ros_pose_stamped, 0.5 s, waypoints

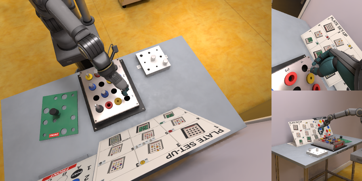R 561 187 131, 0 0 -100, 94 34 0, 6, tips 13 29 105, 18 47 105, 3 49 105. Base. Camera 786 159 660, -35 13 -93, 39 92 -1
pose: {position: {x: 0.5614, y: 0.1869, z: 0.1310}, orientation: {x: -0.574, y: -0.819, z: -0.001, w: 0.000}}
gripper: {position: 0.0063}
thumb: {thumb_x: 0.0131, thumb_y: 0.0294, thumb_z: 0.1046}
index: {index_x: 0.0182, index_y: 0.0475, index_z: 0.1053}
middle: {middle_x: 0.0032, middle_y: 0.0492, middle_z: 0.1052}
base: {forward: 0.0000, left: 0.0000, turn_left: 0.000}

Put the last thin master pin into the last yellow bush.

pose: {position: {x: 0.5782, y: 0.1499, z: 0.1228}, orientation: {x: -0.602, y: -0.799, z: -0.001, w: 0.001}}
gripper: {position: 0.0000}
thumb: {thumb_x: 0.0140, thumb_y: 0.0369, thumb_z: 0.1026}
index: {index_x: 0.0177, index_y: 0.0437, index_z: 0.1038}
middle: {middle_x: 0.0039, middle_y: 0.0463, middle_z: 0.1038}
base: {forward: 0.0001, left: -0.0002, turn_left: 0.000}
